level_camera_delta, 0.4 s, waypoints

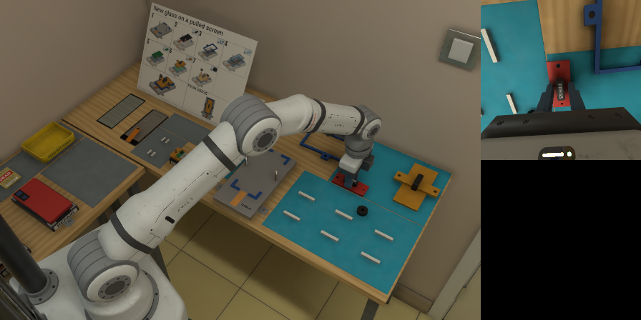R 269 1039 834, 1 100 0, 58 -1 82, 26. Camera 1063, -3 75 66, 100 4 0

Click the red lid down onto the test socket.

R500503500
